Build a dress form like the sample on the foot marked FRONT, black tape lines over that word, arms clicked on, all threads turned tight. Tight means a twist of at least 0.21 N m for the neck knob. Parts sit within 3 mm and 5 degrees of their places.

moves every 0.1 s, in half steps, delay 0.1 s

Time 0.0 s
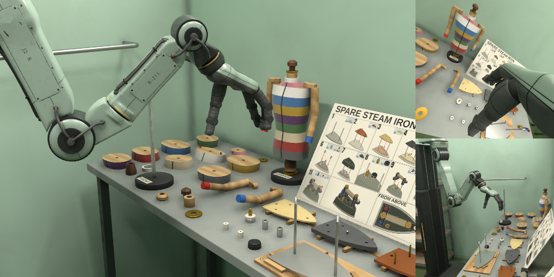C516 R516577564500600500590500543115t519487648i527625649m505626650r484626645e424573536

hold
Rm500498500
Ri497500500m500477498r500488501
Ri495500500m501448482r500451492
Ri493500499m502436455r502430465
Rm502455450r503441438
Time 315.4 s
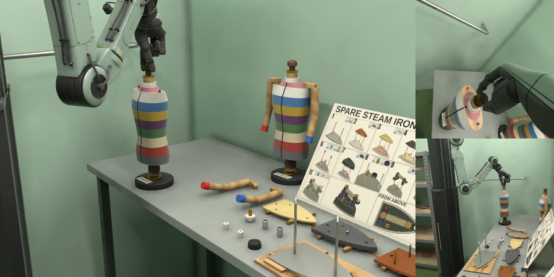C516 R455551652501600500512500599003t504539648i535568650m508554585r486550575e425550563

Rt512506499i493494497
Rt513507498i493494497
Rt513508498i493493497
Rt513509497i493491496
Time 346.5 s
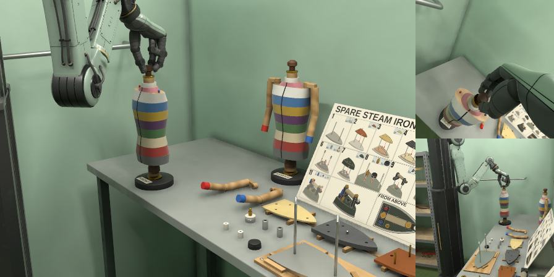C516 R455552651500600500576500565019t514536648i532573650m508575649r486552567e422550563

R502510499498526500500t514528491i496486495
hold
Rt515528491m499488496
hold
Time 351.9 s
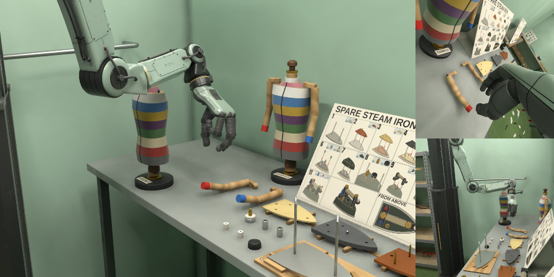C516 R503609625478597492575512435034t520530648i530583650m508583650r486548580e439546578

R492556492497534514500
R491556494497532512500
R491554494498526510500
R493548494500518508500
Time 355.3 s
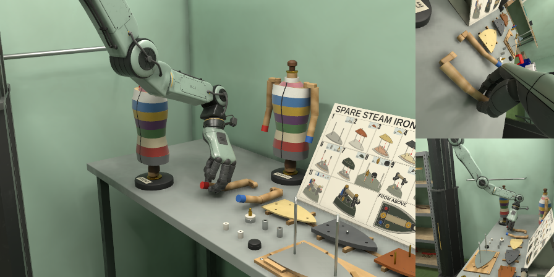C516 R501637624463593499548518414016t520537648i530573650m508572650r486549578e453538591

Rt504536485r500500496
Ri498482493m498481491r500500497
Ri498482493r500500497
Rr500501497
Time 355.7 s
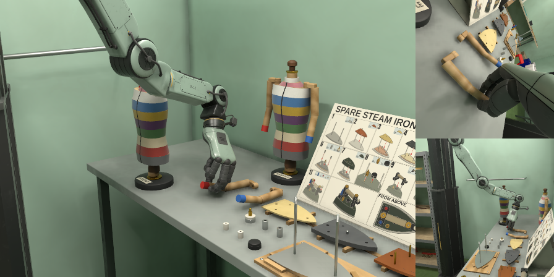C516 R501637624463593499548518414015t520538648i531572650m507571650r486549573e453538591

R500494500
R500468502r500501497
R499440504500498498500
R500428510506496491500r500501497
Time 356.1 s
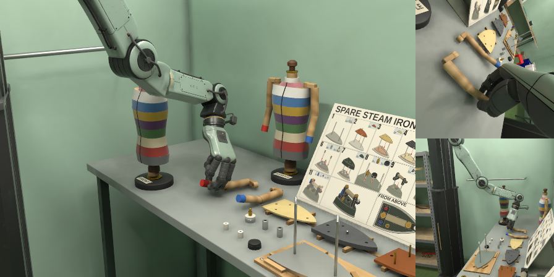C516 R501630624464593499549518415015t520538648i531572650m507571650r486550570e450540588

R498426518510494486500
R494426523510494484500
R494426533513492481500t503536485m500482492r500501499
R494424540516490475500
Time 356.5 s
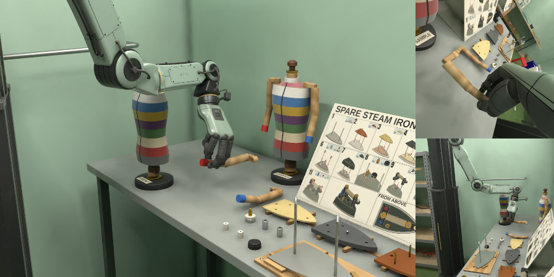C516 R501614630477597506556518419015t520538648i531572650m507571650r486551568e441544581

R491422543521488474500
R489420545521488472500
R486420546521486472500
R484420548523484475500
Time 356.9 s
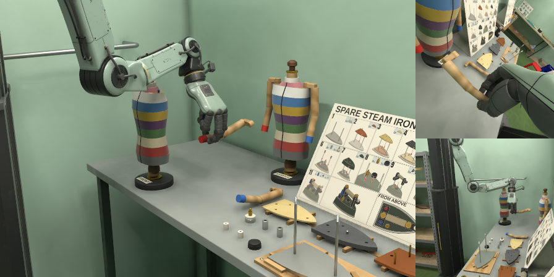C516 R499596640496598520567517428015t520538648i531572650m507571650r486551567e433547576

R478418548522484479500
R471414549521482481500
R463414549521482483500
R457416547518484484500
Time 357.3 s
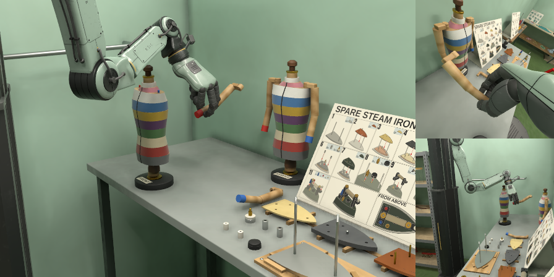C516 R495580650506594533577516438015t520538648i531572650m507571650r486551567e429548573

R453416546516486487500
R450418545516488487500
R446420544517490488500
R442424541520494486500
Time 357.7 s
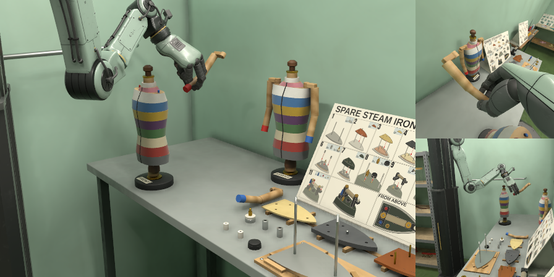C516 R483559662513588546585514449015t520538648i531572650m507571650r486551567e426548575

R432432535525498483500
R420440525527500482500
R410452513528502480500
R408464506530504481500
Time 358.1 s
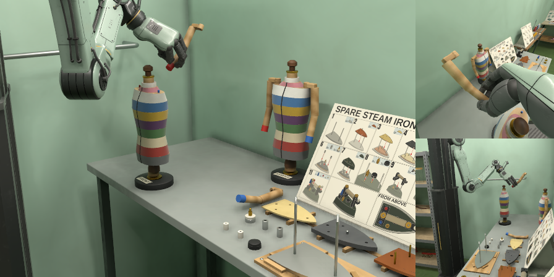C516 R469546668524577560587512451015t520538648i531572650m507571650r486551567e421548573

R407476500530504481500
R407482493528502480500
R404488488526502480500
R404492488526504480500
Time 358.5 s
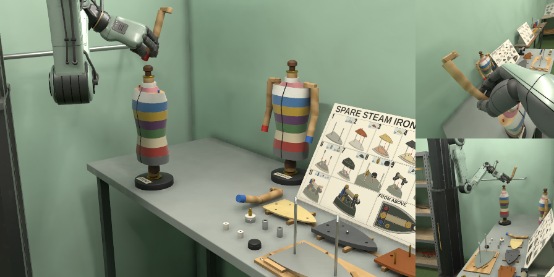C516 R446539668538555574587507451015t520538648i531572650m507571650r486551567e417550566

R412496488525504482500
R429498488520502486500
R456500493513500491500
R484500498
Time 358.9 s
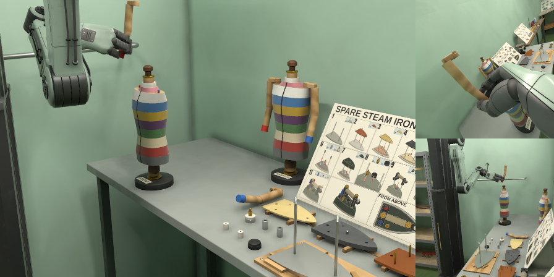C516 R430538666545539580586504449015t520538648i531572650m507571650r486551567e415550564

hold
hold
hold
B495500495
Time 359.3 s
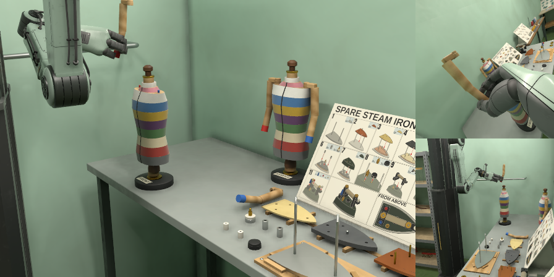C516 R430538666545539581586504450015t520538648i531572650m507571650r486551567e415550564

B484500484
Rt502536485m500482491 B470501470
R493498496 B460502459
B453502453
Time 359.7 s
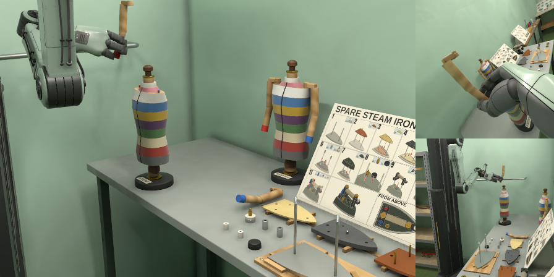C516 R430538662550539577583505444015t520538648i531572650m509571650r486551567e405550559

B451502452
B455502455
B463501462
B474501475
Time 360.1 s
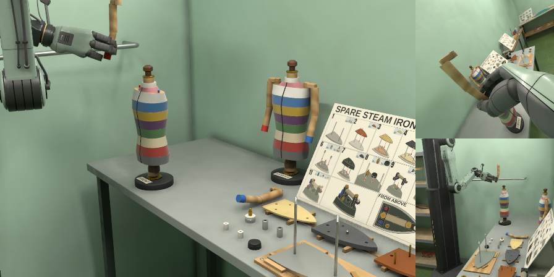C516 R424538651561538569573504432014t520538648i531572649m510571650r486551567e387550554

B487500487
R504500501
hold
hold
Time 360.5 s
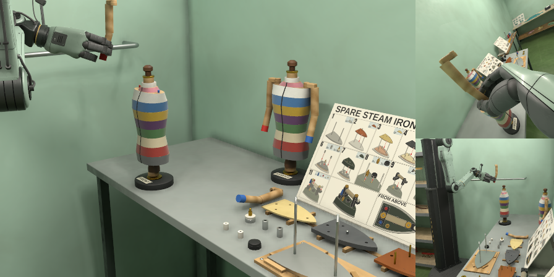C516 R423538650563539567572504430014t520538648i531572649m510571650r486551567e384550554

hold
hold
hold
hold
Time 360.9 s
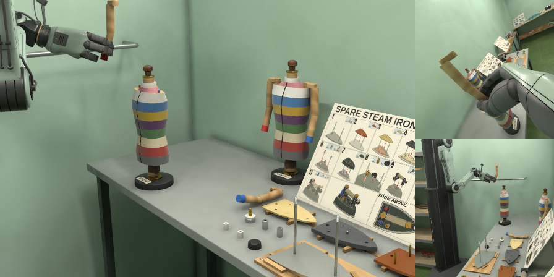C516 R423538650563538567572504430014t520538648i531572649m510571650r486551567e384550554

hold
hold
hold
R498504500
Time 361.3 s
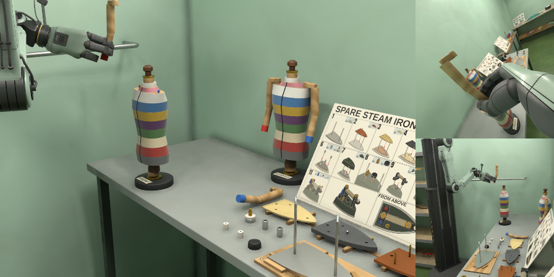C516 R423538650563539567572504430014t520538648i531572649m510571650r486551567e384550554

R500512500t503536485e500514500
R500524500e500526500
R500532500e500536500
R500542500e500540498
